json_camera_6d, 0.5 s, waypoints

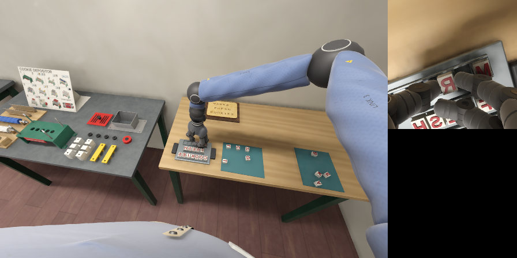R 21 84 919, 2 65 76, 83 42 -37, 4, tips 0 -26 177, 15 11 177, -15 -11 160. Base. Camera 798, 0 -64 -77
{"arm": {"position": [0.021, 0.084, 0.919], "rotation": [0.561, -0.635, 0.531, 0.828, 0.418, -0.375], "gripper": 0.004, "thumb": [0.000, -0.026, 0.177], "index": [0.015, 0.011, 0.177], "middle": [-0.015, -0.011, 0.160]}, "base": [0.000, 0.000, 0.000]}

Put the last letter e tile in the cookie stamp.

{"arm": {"position": [0.021, 0.084, 0.919], "rotation": [0.561, -0.635, 0.531, 0.827, 0.418, -0.375], "gripper": 0.011, "thumb": [0.000, -0.031, 0.177], "index": [0.015, 0.016, 0.177], "middle": [-0.015, -0.011, 0.160]}, "base": [0.000, 0.000, 0.000]}
